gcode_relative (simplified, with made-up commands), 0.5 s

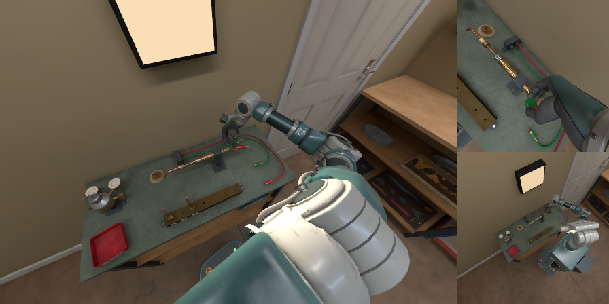R 455 -306 193, -40 13 -91, 91 15 -38, 17, tips 15 31 124, 24 63 125, 6 63 125, -10 42 56, -22 41 51. Base. Head -35 55. Camera 111 -48 751, 47 -33 -82, -57 -82 0

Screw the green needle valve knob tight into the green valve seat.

G91 G1 X63.9 Y-33.4 Z-11.7 A6.8 B10.4 C9.5 S2.0
M100 (thumb) -1.7 -0.1 -0.1
M100 (ring) 0.5 1.5 -0.6
